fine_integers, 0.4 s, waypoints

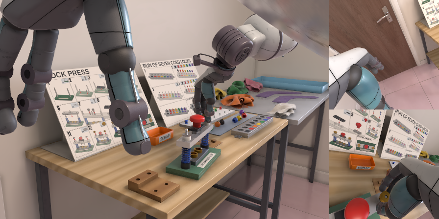R 714 -257 139, -1 -1 -100, 67 -75 0, 28, tips 22 35 153, 33 82 154, 9 85 155. L 598 428 306, 0 0 -100, -100 0 0, 119, tips 22 14 152, 30 -130 154, 6 -130 154. Base. Camera 396 625 387, 45 -86 -24, -88 -47 2
71381,-25728,13889,29288,11184,-130,2827,2242,3467,15284,3334,8177,15415,893,8492,15458,59825,42823,30587,22208,-22194,8,11900,2152,1358,15193,2991,-12963,15359,581,-13017,15446,0,0,0

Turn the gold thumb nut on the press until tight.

71191,-25949,13937,22345,22007,48,2928,2149,3261,15281,3328,8242,15412,896,8450,15441,59814,42828,30628,22220,-22198,-13,11900,2152,1358,15193,2991,-12963,15358,581,-13017,15446,-1,-5,0
